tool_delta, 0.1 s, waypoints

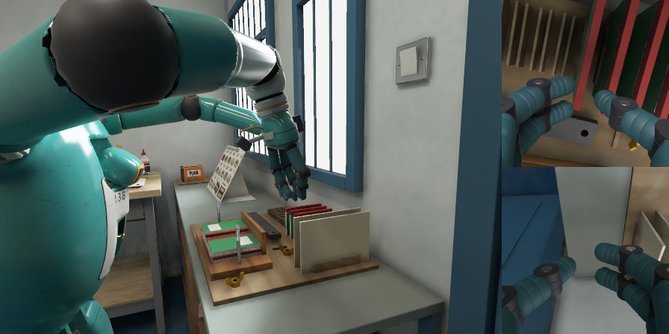R 81 126 528, 26 96 6, -31 2 95, 15, tips 0 -17 145, 12 16 146, -12 16 146. L 126 244 932, 25 97 7, 46 -6 -88, 16, tips 0 16 144, 12 -16 146, -12 -17 146. Base. Camera 392, -1 15 99, 100 4 0

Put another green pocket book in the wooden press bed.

R500500500500500500501t500500500i500500500m500500500 L507500522497499519485t500495499i500504499m500505499 B500500500
